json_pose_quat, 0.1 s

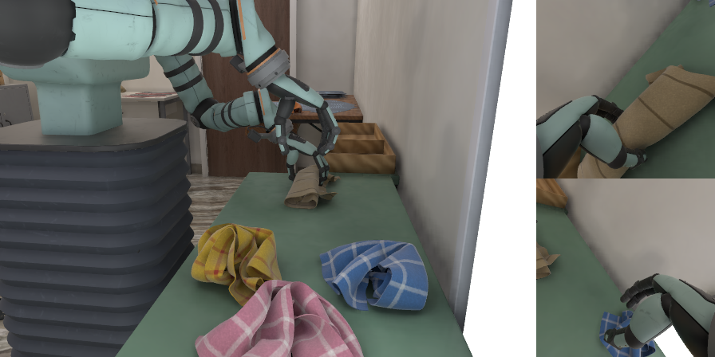R 446 -174 160, 0 0 -100, 98 20 0, 43, tips 12 11 104, 18 67 105, 3 67 105. L 438 104 20, 9 -1 -100, -99 4 -9, 44, tips 13 -13 105, 17 -69 106, 3 -69 106. Base. Camera 482 -786 297, -14 95 -29, 99 14 -1
{"right": {"position": [0.446, -0.174, 0.160], "rotation": [0.002, -0.633, -0.774, 0.000], "gripper": 0.043, "thumb": [0.012, 0.011, 0.104], "index": [0.018, 0.067, 0.105], "middle": [0.003, 0.067, 0.105]}, "left": {"position": [0.438, 0.104, 0.020], "rotation": [0.031, -0.690, 0.722, -0.034], "gripper": 0.044, "thumb": [0.013, -0.013, 0.105], "index": [0.017, -0.069, 0.106], "middle": [0.003, -0.069, 0.106]}, "base": [0.000, 0.000, 0.000]}

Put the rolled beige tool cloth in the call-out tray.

{"right": {"gripper": 0.044}, "left": {"position": [0.438, 0.103, 0.022], "rotation": [0.027, -0.691, 0.722, -0.031], "gripper": 0.014, "thumb": [0.014, -0.032, 0.101], "index": [0.017, -0.060, 0.105], "middle": [0.003, -0.058, 0.104]}}
